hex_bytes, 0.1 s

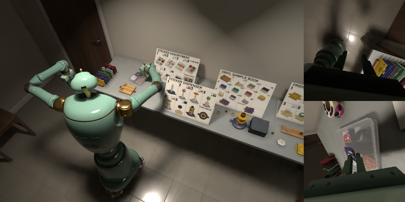R -210 1396 1451, -52 75 40, 61 66 -45, 12. L -801 1263 1248, -1 100 1, 35 -1 94, 44. Base. Camera 1455, -6 78 62, 100 7 0

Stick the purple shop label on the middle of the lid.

80281380F800800800E3380080080080080080099A800800800
